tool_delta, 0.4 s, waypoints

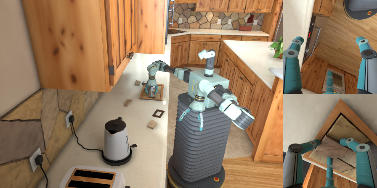R 99 848 1750, 0 100 0, 3 0 100, 62, tips 0 -38 146, 34 20 147, -35 20 146. L 335 743 1124, -14 98 -11, 66 18 73, 142, tips 0 82 147, 71 -41 147, -71 -41 147. Base. Camera 891, 0 44 90, 100 -1 0

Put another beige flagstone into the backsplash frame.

R504510470499504504531t500480500i516509500m484510500 L500500500500500500500i500500500 B500500500
